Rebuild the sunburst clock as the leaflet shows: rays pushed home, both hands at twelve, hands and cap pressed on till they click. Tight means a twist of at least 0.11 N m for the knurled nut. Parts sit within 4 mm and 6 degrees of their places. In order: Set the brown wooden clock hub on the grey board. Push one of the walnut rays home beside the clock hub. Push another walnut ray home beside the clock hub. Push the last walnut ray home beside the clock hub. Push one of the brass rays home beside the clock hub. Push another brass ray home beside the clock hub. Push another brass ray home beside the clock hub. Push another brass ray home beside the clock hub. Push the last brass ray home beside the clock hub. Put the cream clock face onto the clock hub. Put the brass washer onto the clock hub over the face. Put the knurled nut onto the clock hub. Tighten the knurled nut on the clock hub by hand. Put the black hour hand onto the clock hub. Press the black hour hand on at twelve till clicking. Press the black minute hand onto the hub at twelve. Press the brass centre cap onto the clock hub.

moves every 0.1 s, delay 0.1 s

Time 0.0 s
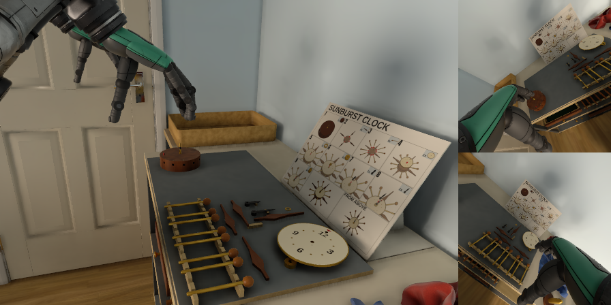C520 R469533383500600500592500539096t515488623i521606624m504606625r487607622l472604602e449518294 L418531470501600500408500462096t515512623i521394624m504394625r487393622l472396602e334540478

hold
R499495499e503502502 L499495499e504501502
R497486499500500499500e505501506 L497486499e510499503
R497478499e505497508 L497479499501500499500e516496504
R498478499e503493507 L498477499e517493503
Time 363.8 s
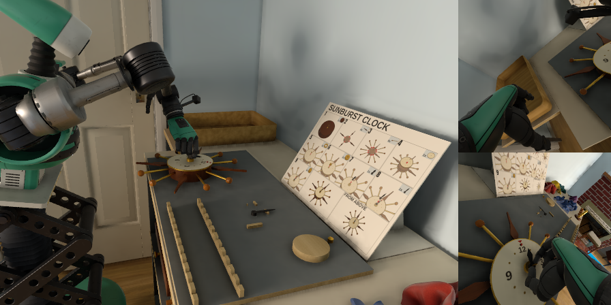C520 R471598501501600505562503422002t521534607i518558609m507545563r490543556l478542551e456521440 L437574567500600500404500470061t515506624i515402626m506457574r490460566l478461560e339550594

R501500500500494500500
hold
hold
hold
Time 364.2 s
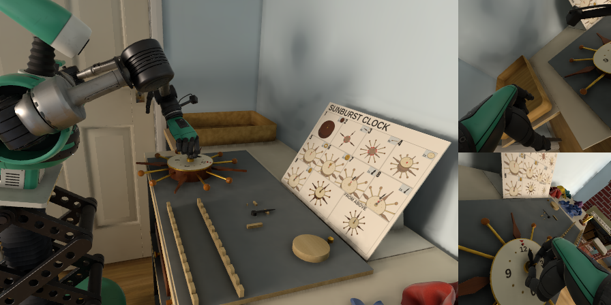C520 R471598501501600505566503425002t521534607i518557609m507545563r490543556l478542551e456520439 L437574567500600500404500470061t515506624i515402626m506457574r490460566l478461560e339550594

hold
hold
Rt496519488
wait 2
R500500500500503500500t499510495i503488493 Lt500493500i500501499
R500500500500506500500t502500500i500499500 Lt500490499i500506499
R500500501500507500500t502499500i500501500 Lt500487493i500507499
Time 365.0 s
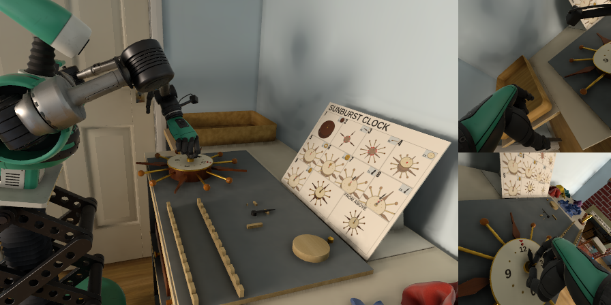C520 R471598500501600504564503423002t519534607i522557609m507545563r490543556l478542551e456520439 L437574567500600500404500470057t515502624i515404627m506457574r490460566l478461560e339550594

R500500501500507500500t502498500i496502500 Lt500487487
R500500501500508500500t502497500i499503500 Lt501488484i500506491
R499499500500507501500t500496500i498503500 Lt501490488i500511483
R499492500500504501500t499492500i498509499m500499504r500500503l501499503 Lt501488493i501510483
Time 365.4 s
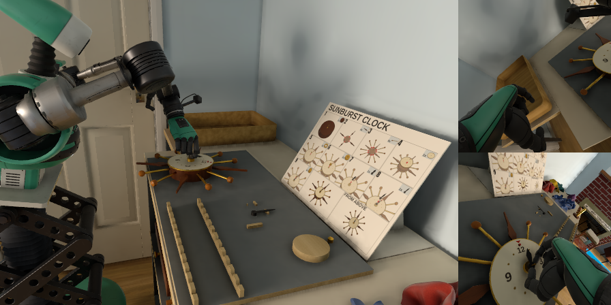C520 R471598501501600505556503417006t521531607i519560609m507545563r490543556l478542551e456521441 L437574567500600500404500470035t516486611i515415622m506457574r490460566l478461560e339550594

R500483500500502500500t497489501i498513499m500498507r500499504l500499503 Li501509489
R501475499t496485503i498517499m500499509r500498507l501498506 Lt501495499i502510497
R501473499501499500500t495484509i498517507l500499504 Li501508500
R501478498503493498500t497485514i498517516m499501504r500500503l500500503 Lt500501500
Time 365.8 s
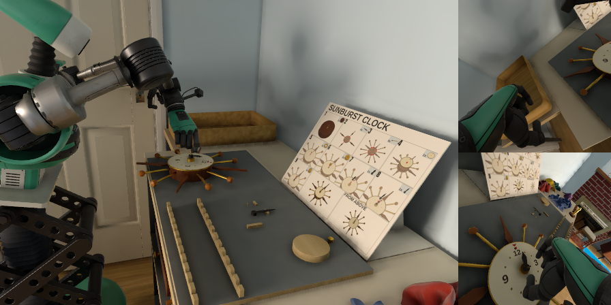C520 R471591501501600505554503416026t517518609i516575608m507543571r490541561l478540555e456519440 L437574567500600500404500470019t517476606i517428608m506457574r490460566l478461560e339550594

R502486497505487497500t500483514i499516516m499500502r500500502l500500502e499486481 Li500504500
R504492495508480495500t502482509i500514510m500500502r500500502e501487472 Lt500499500
R505495494510474494500t502483502i501513501e503490463 Lt500497500
R504496494511471493500t499489499i501511498r500500502l501500501e504494456 Lt500499500i500502499
